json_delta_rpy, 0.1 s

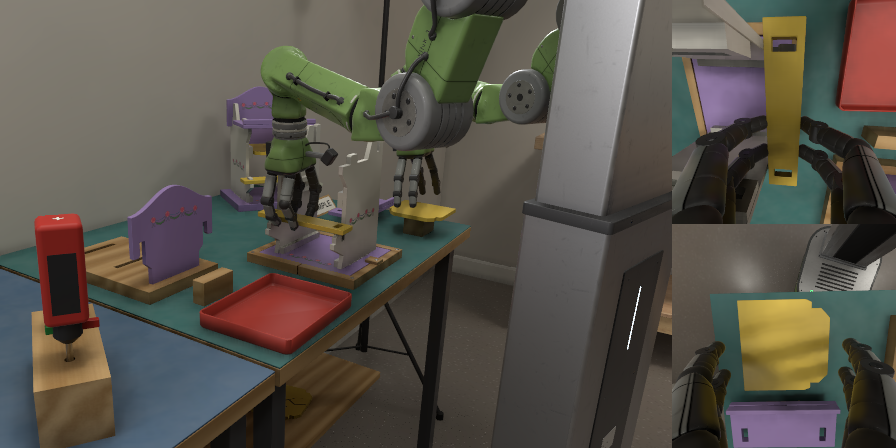R 390 -234 866, -15 -5 -99, -29 96 0, 126, tips 18 -74 147, 18 74 147, -18 74 147, -18 -74 147. L 371 152 882, 3 -10 -99, -28 95 -10, 30, tips 18 23 146, 18 -24 146, -18 -23 146, -18 23 146. Base. Camera -410 803 1179, 69 -67 -29, -69 -73 5

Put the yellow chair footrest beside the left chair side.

{"right": {"position": {"x": -0.2, "y": 0.3, "z": -3.6}, "rotation": {"roll": 0.1, "pitch": 0.2, "yaw": -0.2}}, "left": {"position": {"x": -0.1, "y": 0.4, "z": -0.9}, "rotation": {"roll": 0.1, "pitch": 0.3, "yaw": -0.4}, "grip": 0.12}}
